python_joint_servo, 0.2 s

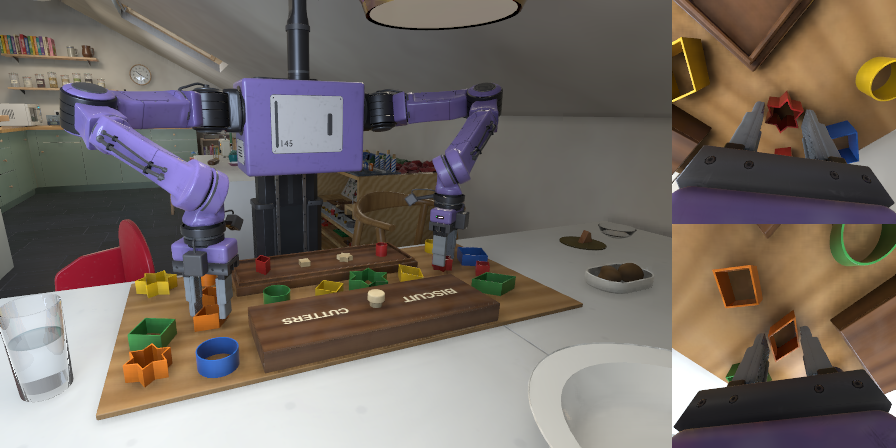R joints 93 59 67 99 65 82 -134, 503 -302 41, 0 0 -100, 51 86 0, 42. L joints 104 56 53 115 65 76 -111, 435 236 39, -1 0 -100, -54 84 1, 51. Torso joints 705. Base. Camera 1150 -332 366, -89 36 -27, 37 93 1
right.servo_j([1.620, 1.026, 1.171, 1.720, 1.132, 1.437, -2.331])
right.gripper.move(0.042)
left.servo_j([1.817, 0.975, 0.924, 2.013, 1.140, 1.319, -1.930])
left.gripper.move(0.051)
torso.move(0.705)
base.move(0.000, 0.000, 0.000)

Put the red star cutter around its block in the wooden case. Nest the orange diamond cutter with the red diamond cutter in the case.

right.servo_j([1.602, 1.020, 1.167, 1.709, 1.131, 1.413, -2.322])
right.gripper.move(0.041)
left.servo_j([1.797, 0.968, 0.919, 2.007, 1.128, 1.294, -1.912])
left.gripper.move(0.049)
